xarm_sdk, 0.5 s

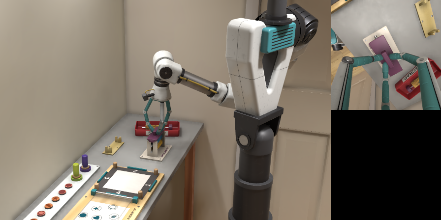R 516 -81 100, 12 0 -99, 84 -54 10, 15, tips 0 -13 199, 14 8 199, -11 5 199. Base. Camera -744 1155 898, 65 -66 -37, -71 -70 1
arm.set_servo_cartesian([516.0, -80.5, 99.9, 174.4, -3.5, 57.8])
arm.set_gripper_position(72)
arm.move_thumb(0.0, -13.5, 199.0)
arm.move_index(14.1, 7.6, 199.3)
arm.move_middle(-10.8, 5.0, 198.7)
base.move(0.0, 0.0, 0.0)

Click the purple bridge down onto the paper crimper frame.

arm.set_servo_cartesian([515.8, -81.0, 93.5, 175.3, -4.3, 57.8])
arm.set_gripper_position(0)
arm.move_thumb(0.0, -10.9, 197.6)
arm.move_index(9.1, 5.5, 198.2)
arm.move_middle(-6.3, 3.6, 197.4)
base.move(0.0, 0.1, 0.0)
